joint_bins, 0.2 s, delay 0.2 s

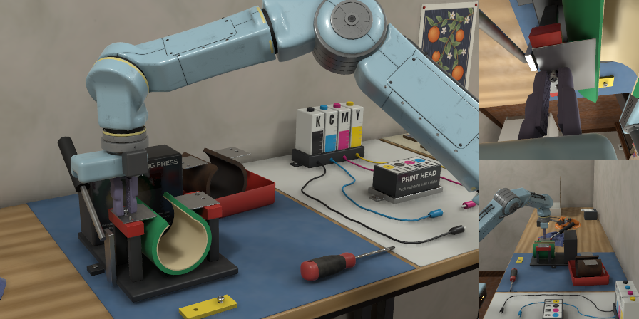R joints -27 47 41 71 -55 87 -141, 471 453 127, 0 0 -100, 6 -100 -1, 10. Torso joints 416. Camera -409 760 497, 83 -47 -31, -49 -87 0

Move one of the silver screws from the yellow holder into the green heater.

121 125 114 127 140 125 201 1 128
